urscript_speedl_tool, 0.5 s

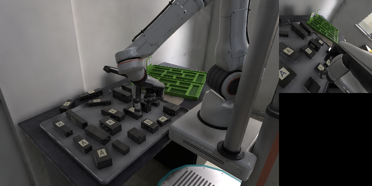R 18 458 731, 0 100 0, 52 0 85, 30, tips 22 29 176, 22 99 177, 9 62 104, -14 57 92, -30 56 83. Camera 573, 0 46 89, 100 0 0

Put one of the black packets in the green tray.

speedl(in_tool([-0.024, 0.019, 0.067, 0.00, -0.01, 0.33]), a=5)
rq_move(188)
set_thumb([0.000, -0.009, 0.002])
set_index([-0.002, 0.016, 0.003])
set_middle([0.000, 0.000, 0.002])
set_ring([0.000, -0.001, 0.002])
set_little([0.001, 0.000, 0.002])
